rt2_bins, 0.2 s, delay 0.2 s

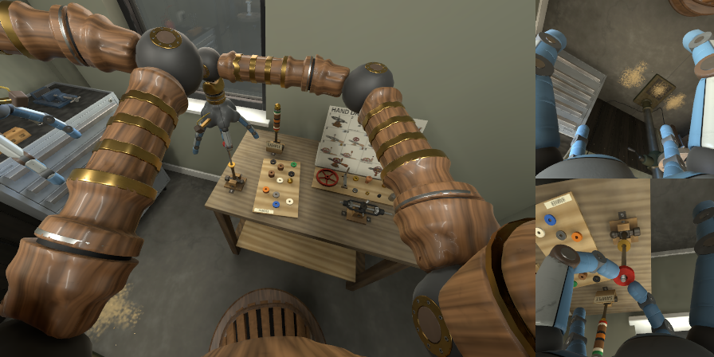R 696 92 260, 1 -1 -100, 97 26 0, 24, tips 0 -24 163, 120 0 176, 0 20 163, -120 0 176. L 489 533 427, 5 1 -100, -56 -83 -4, 195, tips 0 110 179, 110 0 179, 0 -110 179, -110 0 179. Camera 113 -7 761, 61 -7 -79, -10 -99 0

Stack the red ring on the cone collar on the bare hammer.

0 128 128 103 128 128 128 243 128 128 128 128 128 128 128 128 128 128 128 128 128 128 128 128 128 128 0 128 128 128 128 128 128 128 128 128 128 128 128
